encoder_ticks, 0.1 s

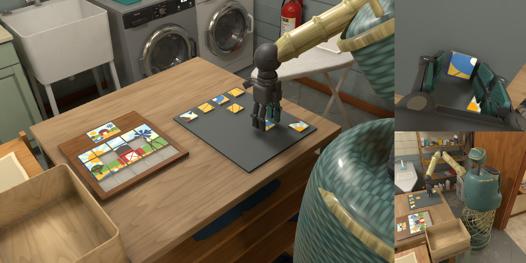R joints 145 50 31 126 111 64 53, 583 -283 39, 0 0 -100, 0 -100 0, 62. Torso joints 518. Base. Camera -112 534 794, 64 -48 -59, -65 -76 -8
3698,2621,2398,3481,3312,2775,2650,62,518,0,0,2048

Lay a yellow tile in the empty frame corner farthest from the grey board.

3693,2620,2394,3483,3304,2767,2657,62,518,0,0,2048
